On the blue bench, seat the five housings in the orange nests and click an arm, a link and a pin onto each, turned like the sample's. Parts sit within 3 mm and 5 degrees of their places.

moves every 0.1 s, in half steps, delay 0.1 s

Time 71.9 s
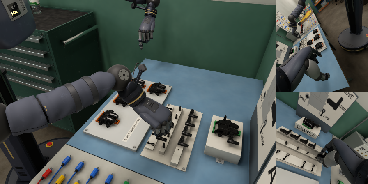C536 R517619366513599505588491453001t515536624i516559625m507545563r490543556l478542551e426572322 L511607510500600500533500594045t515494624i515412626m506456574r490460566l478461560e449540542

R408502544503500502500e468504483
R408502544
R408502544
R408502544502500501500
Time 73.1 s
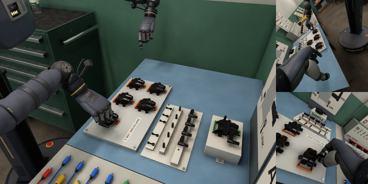C536 R475627387511599509588494452001t515536624i516559625m507545563r490543556l478542551e411580321 L512607510500600500533500594045t515494624i515412626m506456574r490460566l478461560e449540542

R499498497501498498500
R501500496499496497500
hold
R498502499498498499500
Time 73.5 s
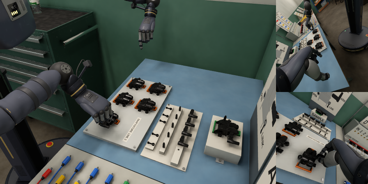C536 R475627386512599509589493454001t515536624i516559625m507545563r490543556l478542551e411579320 L511607510500600500533500594045t515494624i515412626m506456574r490460566l478461560e449540542

R500502500
R500504500
R500504500
R500506500
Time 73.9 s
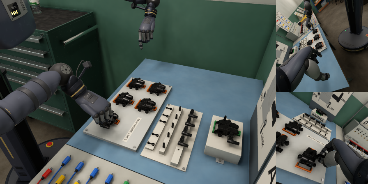C536 R475628386513599508589492455001t515536624i516559625m507545563r490543556l478542551e410579320 L512607510500600500533500594045t515494624i515412626m506456574r490460566l478461560e449540542

R500508500
R500508500
R500510500
R500510500
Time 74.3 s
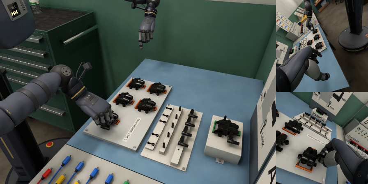C536 R475630386513599508589492455001t515536624i516559625m507545563r490543556l478542551e410580321 L512607510500600500533500594045t515494624i515412626m506456574r490460566l478461560e449540542

R500508500
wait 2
Rt501508498i501493498
Rt500503499i500498499
Rt500499500i500501500
Rt500498500i500502500
Rt500497500i500503500
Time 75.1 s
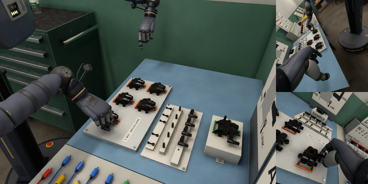C536 R475631386513599508589492455004t515534624i516561625m507545563r490543556l478542551e410580321 L511607510500600500533500594045t515494624i515412626m506456574r490460566l478461560e449540542

Rt500496500i500504500
Rt500495500m500500501r500499501l500500501
Rm500499505r500498504l500498504
R499498502m500499506l500499503
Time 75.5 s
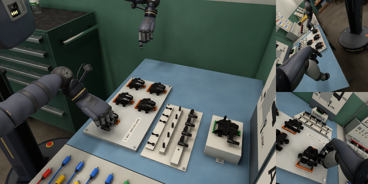C536 R475631386513599508589492455011t515529624i516565625m507545564r490542557l478541552e410580321 L511607510500600500533500594045t515494624i515412626m506456574r490460566l478461560e449540542

R500492500i499500500m500497505r500499507l501498505
R498486499m500498504l500500503
R495482504m499499504r500500504l500500503
R492482509r500500502l500500502
